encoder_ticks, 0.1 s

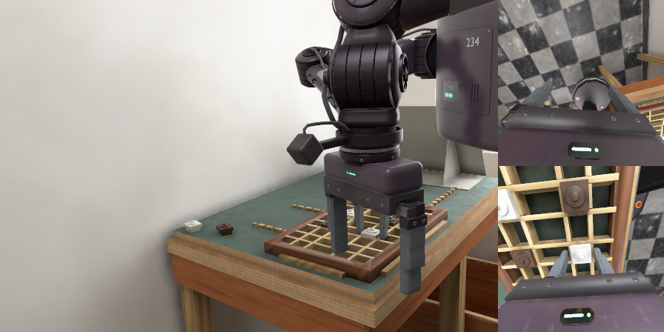R joints 91 35 -117 132 -69 -17 143, 281 -116 65, 0 0 -100, -65 76 0, 49. L joints 137 56 -142 99 -76 22 142, 477 374 236, 0 0 -100, 31 -95 0, 110. Torso joints 755. Base. Camera 655 824 462, -10 -97 -22, -99 12 -8
3080,2445,716,3547,1266,1853,3676,49,3604,2685,430,3172,1188,2301,3667,110,755,0,0,2048

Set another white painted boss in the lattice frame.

3083,2446,718,3552,1262,1855,3680,49,3605,2685,430,3173,1188,2301,3668,110,755,0,0,2048
